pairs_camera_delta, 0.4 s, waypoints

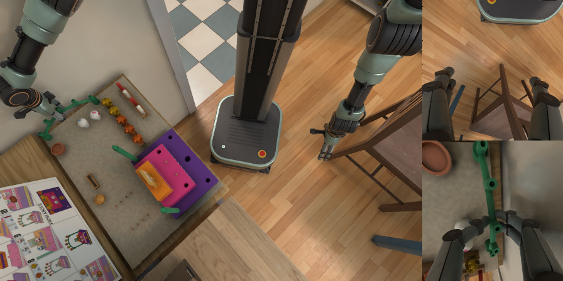R -559 -107 839, -8 13 99, -65 -76 5, 7, tips 0 -13 145, 12 11 146, -12 12 146. L 492 6 980, 20 29 94, 22 -95 24, 126, tips 0 75 145, 12 -74 147, -12 -74 147. Base. Camera 1592, -7 -30 -95

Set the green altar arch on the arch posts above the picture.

R: position x=+1 y=-1 z=-17 rotation rx=+0.1 ry=+0.2 rz=-0.3 grip=-7 thumb thumb_x=+0 thumb_y=+12 thumb_z=-5 index index_x=+0 index_y=-10 index_z=-4 middle middle_x=+0 middle_y=-9 middle_z=-4 | L: position x=+1 y=+0 z=+0 rotation rx=-0.1 ry=-0.1 rz=+0.0 | base forward=+0 left=+0 turn_left=+0.0
